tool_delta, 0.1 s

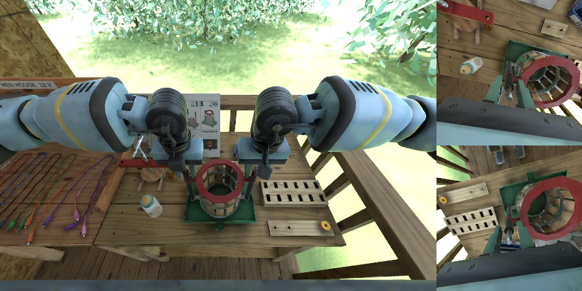R 103 382 237, 0 100 0, -100 0 0, 32. L -92 384 237, 1 100 0, 100 -1 0, 31. Base. Head 0 48. Camera 587, 0 75 67, 100 0 0

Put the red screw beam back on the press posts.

R500499465500500500513 L500500479500500500511 B500500500
